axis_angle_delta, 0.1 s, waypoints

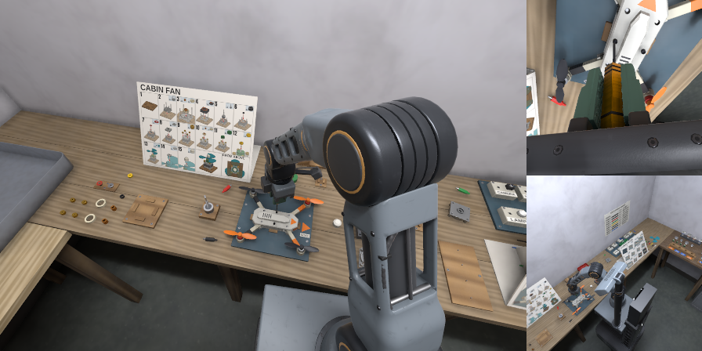R 425 192 127, 0 0 -100, -90 -43 -1, 17. Base. Head 8 52. Camera 14 177 748, 61 9 -79, 14 -99 0

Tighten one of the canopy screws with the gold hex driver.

position: 0.0 0.0 0.0; rotation: 0.00 0.00 1.00 27.0; gripper: 0.0
base: 0.0 0.0 0.0
head: -0.4 -0.1
